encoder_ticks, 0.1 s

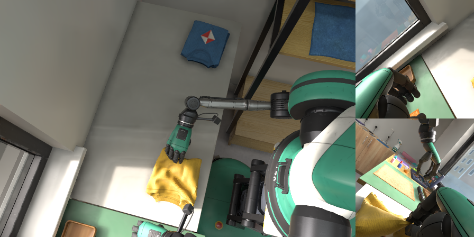R joints 0 16 -11 99 80 -76 -77, 364 -43 116, 4 49 -87, 8 87 49, 0, tips 16 36 125, 21 50 126, 4 49 126, -12 47 122, -27 49 109. L joints -12 29 -9 130 9 -69 26, 405 215 161, 13 0 -99, -99 1 -13, 28, tips 15 -25 124, 21 -68 126, 4 -68 125, -12 -69 122, -27 -70 110. Torso joints 447. Base. Camera 319 168 1199, 8 -32 -94, -97 -24 0
2051,2233,1919,3175,2956,1187,1176,0,16,36,125,21,50,126,4,49,126,-12,47,122,-27,49,109,1909,2383,1948,3529,2151,1265,2342,28,15,-25,124,21,-68,126,4,-68,125,-12,-69,122,-27,-70,110,447,0,0,2048

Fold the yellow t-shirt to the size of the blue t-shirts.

2067,2239,1900,3220,2917,1185,1243,0,22,83,96,17,22,110,5,34,118,-12,47,122,-27,49,109,1909,2383,1948,3530,2151,1265,2342,28,15,-26,125,21,-68,126,4,-69,126,-12,-69,122,-27,-71,110,447,0,0,2048
